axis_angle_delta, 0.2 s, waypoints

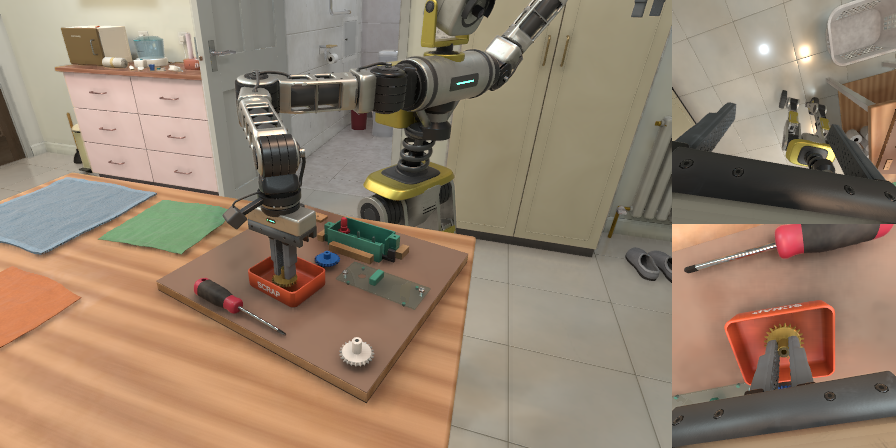R 210 -629 984, 0 0 -100, -96 -27 0, 13. L 386 265 1375, 0 0 -100, 0 -100 0, 110. Base. Camera 733 -957 1400, -67 57 -47, 65 76 0

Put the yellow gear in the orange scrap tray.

right position: 0.0 0.0 -0.1; rotation: 0.95 -0.30 0.11 0.1; gripper: 2.3
left position: 0.0 0.0 0.0
base: 0.0 0.0 0.0
